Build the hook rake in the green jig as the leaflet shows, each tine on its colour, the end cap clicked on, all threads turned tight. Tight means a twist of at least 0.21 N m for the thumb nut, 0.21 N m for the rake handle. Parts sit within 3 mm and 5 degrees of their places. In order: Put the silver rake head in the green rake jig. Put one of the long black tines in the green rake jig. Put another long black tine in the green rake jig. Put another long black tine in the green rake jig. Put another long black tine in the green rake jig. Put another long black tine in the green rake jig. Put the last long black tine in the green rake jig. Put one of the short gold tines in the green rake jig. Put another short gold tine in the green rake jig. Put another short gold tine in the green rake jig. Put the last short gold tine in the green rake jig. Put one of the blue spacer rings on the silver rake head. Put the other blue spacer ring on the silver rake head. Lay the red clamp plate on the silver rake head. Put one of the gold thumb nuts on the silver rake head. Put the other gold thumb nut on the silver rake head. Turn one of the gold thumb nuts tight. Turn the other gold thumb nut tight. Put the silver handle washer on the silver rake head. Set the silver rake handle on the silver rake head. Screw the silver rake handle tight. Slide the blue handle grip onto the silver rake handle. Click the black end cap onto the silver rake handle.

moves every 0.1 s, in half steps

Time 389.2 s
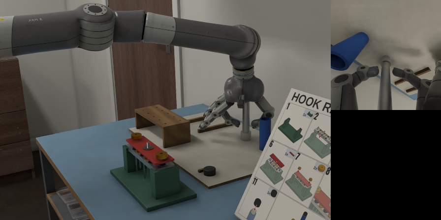C518 R552626581508596526404500530032t500471658i530625657m500526660r470625657e450542551

hold
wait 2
Rt500505500m500495500
hold
Rm500495500
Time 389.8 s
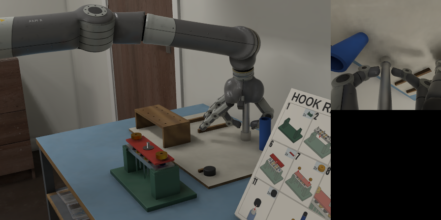C518 R552626582508596526404500530026t500474658i530625657m500523660r470625657e450543551

Rt500504500m500495500
Rm500495500
Rt500503500m500495500
Rt500499499m500499499
Rt500502497i500497503m500494496r500497503
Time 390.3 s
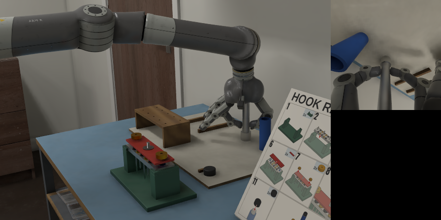C518 R552626582508596526404500530019t500477659i530625657m500519661r470625657e450543551

Rt500506495i500493506m500488493r500493506
Rt500509495m500485492
Ri500492506r500492506
Rt500510496i500492506m500486493r500492506
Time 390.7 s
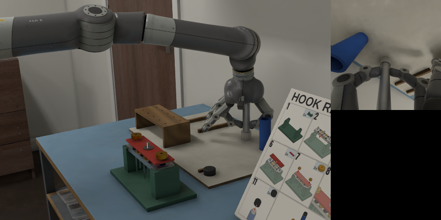C518 R552626582508596526404500530016t500477657i530618663m500517659r470618663e450543551

Ri500492506r500492506
Ri500492505r500492505
Ri500492505m500485493r500492505
R500492500i500492505r500492505
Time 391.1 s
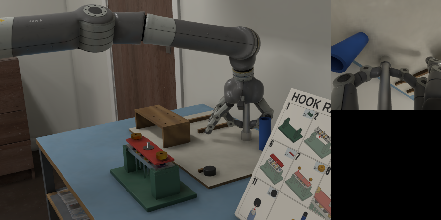C518 R552626582508596526404500530016t500478657i530608669m500517659r470608669e450543551

R500482500i500492505r500492505
R500474500i500492505r500492505
R500470500
R497474497500490497500
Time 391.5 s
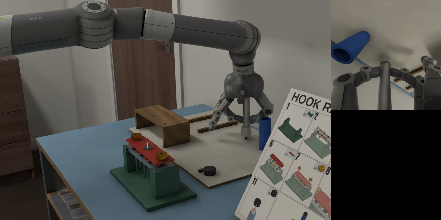C518 R552621582508596526404500530016t500478657i530599675m500517659r470599675e449540552

R494484495498470493500
R489488491496452486500
R483486483494436482500
R475484480492428481500
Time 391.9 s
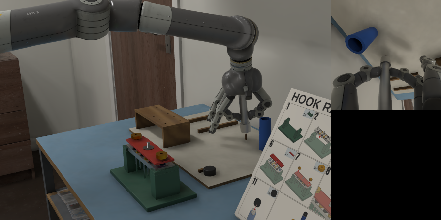C518 R550618579509596527401510495016t500478657i530598676m500517659r470598676e447534555

R472484474492426481500e479460522
R470486473492426481500
R472486472494426479500
R470486473492426481500
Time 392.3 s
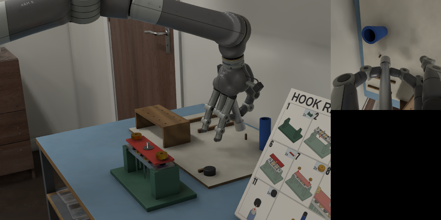C518 R543615574509596527422523442016t500478657i530598676m500517659r470598676e442523559

R470486470492426481500
R467486471492426481500
R467484471492426481500e483454499
R467484471492426481500e484454494
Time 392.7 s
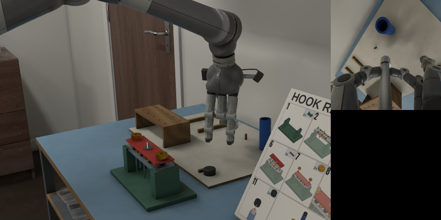C518 R536612567509596527470528409016t500478657i530598676m500517659r470598676e438512559

R467486471492426481500
R467486468492426481500
R467486468492428481500
R466486469492428481500
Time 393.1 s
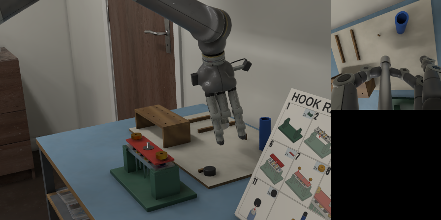C518 R529609560509596526529523407016t500478657i530598676m500517659r470598676e435500555

R466486469491426482500
R467486468490426481500
R467486468492426481500
R466486469492426481500e487456466
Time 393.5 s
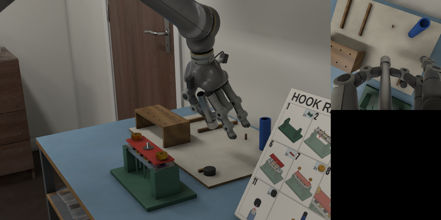C518 R521607554510596526577509437016t500478657i530598676m500517659r470598676e431488547

R467486468492426481500e485458467
R466486469492426481500
R465488466491426482500
R465488466491428482500
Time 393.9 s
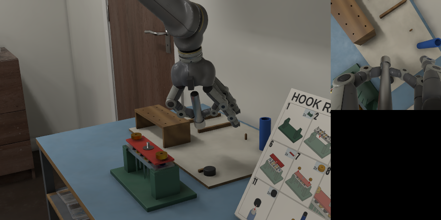C518 R514604546510596526599493489016t500478657i530598676m500517659r470598676e428479539

R466488469492428481500
R466486469492426481500
R467486468492426481500
R467488468492426481500
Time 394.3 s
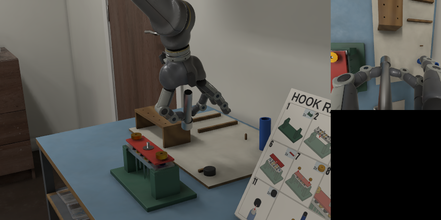C518 R506601539511596526587478545016t500478657i530598676m500517659r470598676e424471528

R466490469491426482500
R466488469491426482500e480478465
R469488469492428481500
R469490469492428481500
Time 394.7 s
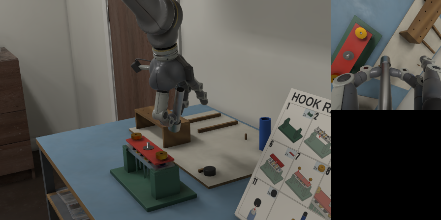C518 R500599533510596526551473582016t500478657i530598676m500517659r470598676e420465518

R467490468491426480500
R467490471492426481500
R469490472491426482500
R470490470490426481500
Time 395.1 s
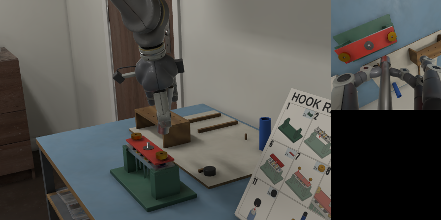C518 R492597526510596526486476596016t500478657i530598676m500517659r470598676e415460509

R470492470492428481500
R469492472492428481500
R470494473492426481500t500508496i500500499m500484491
R478496479493438484500
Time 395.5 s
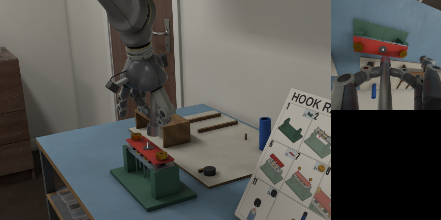C518 R485596520511596526434488574016t500478657i530598676m500517659r470598676e410457502

R486498486495458491500e492496472
R491500492497470495500i500497501e496498458
R492500494498476493500e496500448
R494500492498476493500e495502447
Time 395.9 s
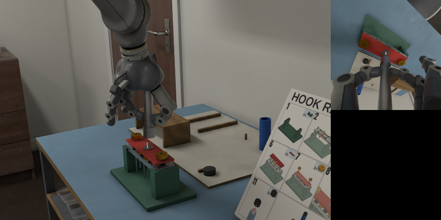C518 R483595517511596525415495553016t500478657i530596676m500517659r470598676e408457493

R494502495498476493500e498506452
R497508497499478494500e503510458
R498510499498486496500e506508471
hold
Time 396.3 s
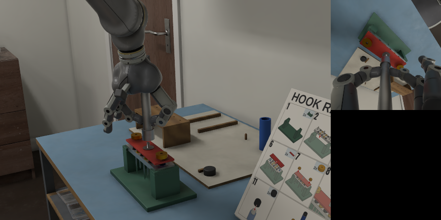C518 R482597516511596526408499540016t500478657i530595676m500517659r470598676e408458484

R500500500500498500500
hold
hold
R498502499499500502500
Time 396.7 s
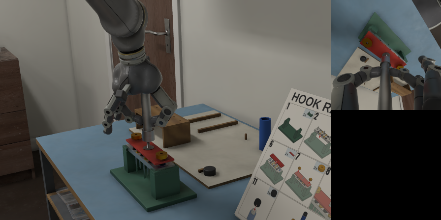C518 R482597516510596526408500538016t500478657i530595676m500517659r470598676e409458484

R497506500497500503500e507506495
R499508502e508508491
R500508500e508506491
R499506502e508506491
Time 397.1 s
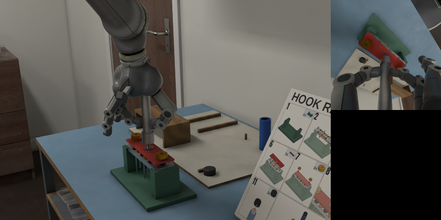C518 R481599516509597525408499538016t500478657i530595676m500517659r470598676e410460482

R499506502e505504491
Re502504494
hold
R500498500
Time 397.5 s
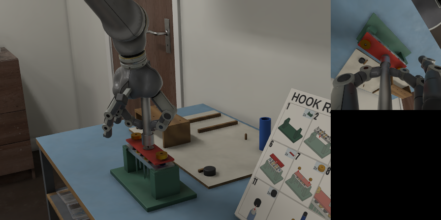C518 R481600517509597525408499538016t500478657i530595676m500517659r470598676e411460481

hold
R500500500
R500504500496500502500
R500508500492500504500e511504509
R500506500485500506500e513504519
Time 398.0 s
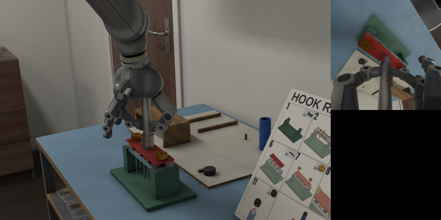C518 R481601517508597522408499538016t500478657i530595676m500517659r470598676e412461482

R500502500481500508500
R502498501478500508500
R503496500475500508500
R501496498479500506500
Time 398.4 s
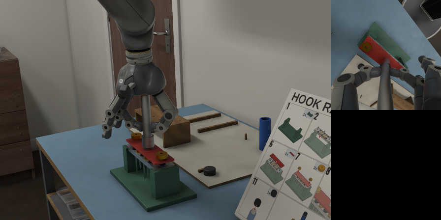C518 R481601516502600506408499538016t500478657i530595676m500517659r470598676e415461490

R503496500487500503500
R501498498493500502500
hold
hold
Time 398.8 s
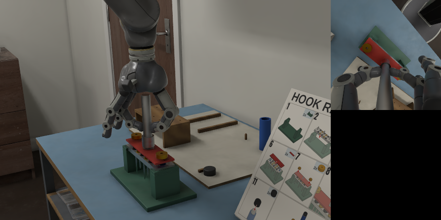C518 R481601516500600500408500538016t500478657i530595676m500517659r470598676e416461493

R501498498498526499500t500508497
R501498498500554500500t500507497m500486492
R501498498500580500500t500506498m500487493
R501498498500600500500m500488494
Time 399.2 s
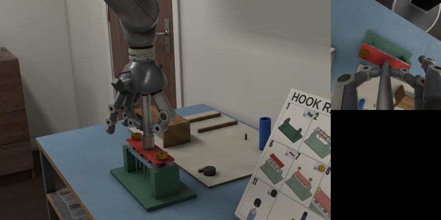C518 R481601516500600500422500562016t500478658i530595676m500517659r470598676e416461496

R501498498500608500500t500505498m500488494
R501498498500610500500m500489494
R503498497500610500500
R501498496500610500500
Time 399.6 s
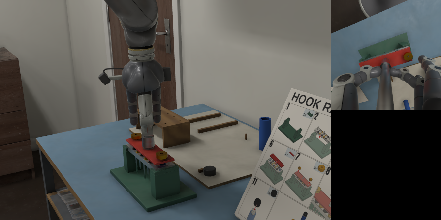C518 R481601516500600500492500600016t500478658i530595676m500518660r470598676e415460503

R501498496500608500500t500504498
R501498496500608500500
R501498496500610500500
R500498497500610500500
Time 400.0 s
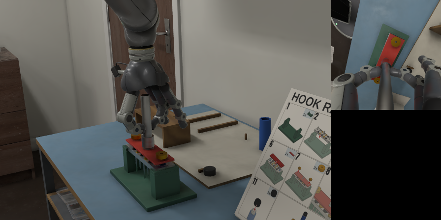C518 R482601516500600499575500566017t500478658i530595676m500518660r470598676e414460509

R500498497502610501500
R500498497503610500500
R500498497500608500500
R498498496500608500500
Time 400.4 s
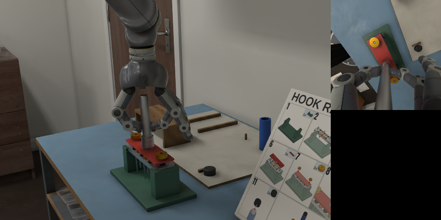C518 R482601516500600499599500488017t500477658i530595676m500517659r470598676e414460515

R500498497500608500500
R498498499500608500500
R500498500500608500500
R500498500500608500500
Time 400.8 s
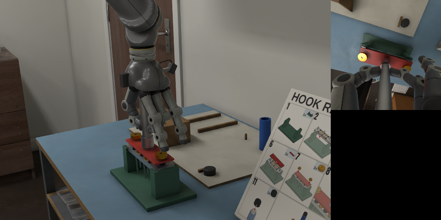C518 R482601516499600500565500424017t500477658i530595676m500517659r470598676e413461522

R499498502500606497500
R497498500498606499500
R497498500500608500500
R500498500500608500500m500490495
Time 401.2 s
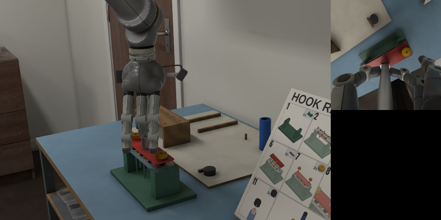C518 R481601516499600500477500403017t500477658i530595676m500517659r470598676e412463530

R500498500500606500500
R500498500498606499500
R500498500498606499500
R500498500500606500500
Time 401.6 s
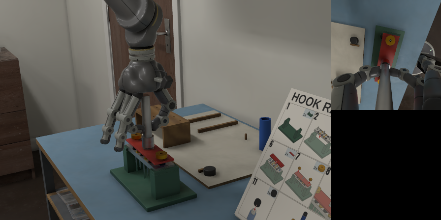C518 R481601516500600500413500451017t500477658i530595676m500517659r470598676e411467540

R500498500500608500500
R501498498500604500500
R500498500500586500500
R501498498500564500500
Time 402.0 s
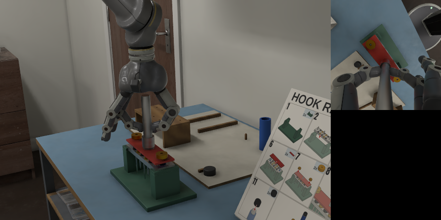C518 R481601516500600501403500525017t500477658i530595676m500517660r470598676e410473551

R501498498499534502500
R501498498499510502500
hold
hold
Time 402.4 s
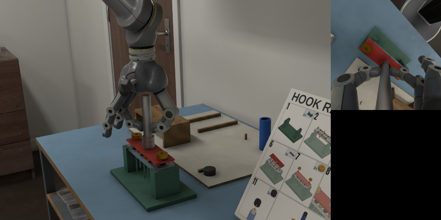C518 R481601516500600500409500541017t500477658i530595676m500517660r470598676e411475554

Rt500503501i500502499m500493498r500501499
Rt500489512i500510495m500509512r500508495
Rt500462522i500517491m500540522r500518489
Rt500442518i500522487m500559518r500521486
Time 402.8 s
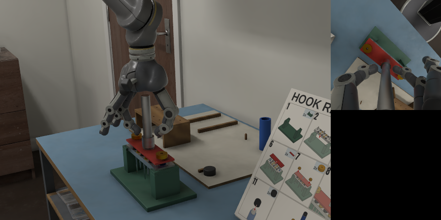C518 R482601516500600500408500540057t500459675i530606670m500539678r470609669e410475554

R500502500500500500500t500441507i500516489m500557507r500519486
Ri500515489r500512490
Rm500517497
Rm500510498
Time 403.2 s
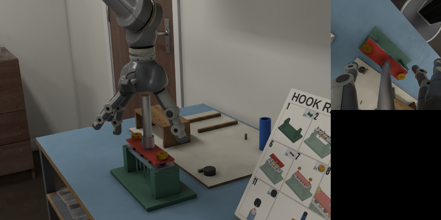C518 R482601516500600500409500540152t500410677i530624658m500585679r470624657e411475554

Rt500496499
Rt500506499m500492499
Rt500511499m500488500
Rm500489500
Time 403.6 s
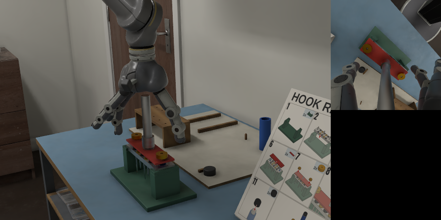C518 R482601516500600500409500540139t500417677i530624657m500579679r470625657e411475554

Rt500509499m500490500
Rt500508499m500489499
Rt500507500m500489500
Rt500507500m500489500
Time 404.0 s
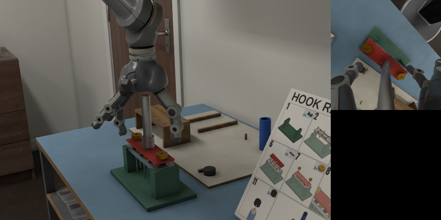C518 R482601516500600500409500540118t500426676i530624657m500567678r470625657e411475554

Rt500507500m500488500
Rt500507500m500488500
Rt500508500m500489500
Rt500509500m500488500
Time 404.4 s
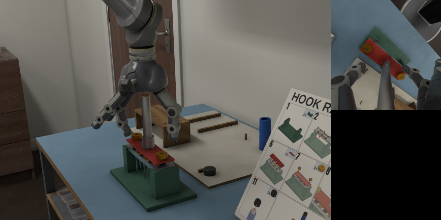C518 R482601516500600500409500540097t500433676i530624657m500553678r470625657e411475554

Rt500509500m500488500
Rt500509500m500488500
Rt500510500m500488500
Rt500510500m500488500
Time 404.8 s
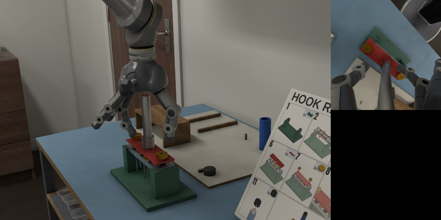C518 R482601516500600500409500540076t500442676i530624657m500541678r470625657e411475554

Rt500509500m500489500
Rt500511500m500495500
Rt500511500m500496500
Rt500512500
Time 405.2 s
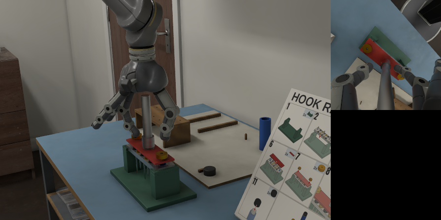C518 R482601516500600500409500540055t500453676i530624657m500532678r470625657e411475554

Rt500512500
Rt500503499m500496499
Rt500510497i500496503m500484495r500496504
Rt500503500i500500499m500499500r500501500
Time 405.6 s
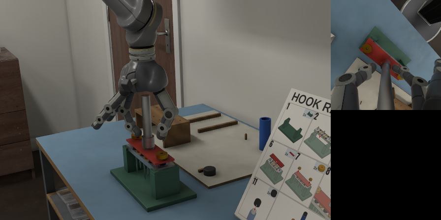C518 R482601516500600500409500540035t500464675i530622659m500523676r470624658e411475554

Rt500510498i500497502m500491497r500497503
R500500500500488500500t500502501i500503498m500509503r500501499
R500500500500464500500
R498500499500438500500
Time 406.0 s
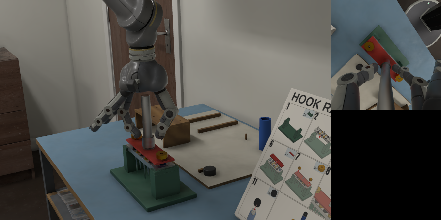C518 R482601516500600500402500522037t500468676i530625657m500528678r470623659e411474552

R500500500500412500500m500504500r500502498
R500498500500398500500
R500498500500394500500
R500500500500394500500r500503497
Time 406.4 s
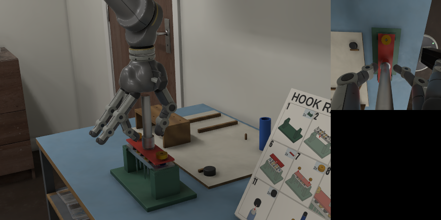C518 R481601516500600500410500456040t500467676i530625657m500530678r470622659e411468542

R500500500500394500500
R500498500500394500500
R500498500502394501500
R500500500502394501500
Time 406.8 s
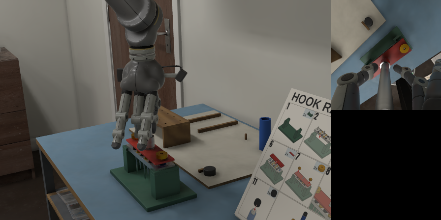C518 R482601516500600500482500402040t500467676i530625657m500531678r470622659e412464532

R500500500500394500500
R499500502500396500500
R499500502502396501500
R500500500502394501500
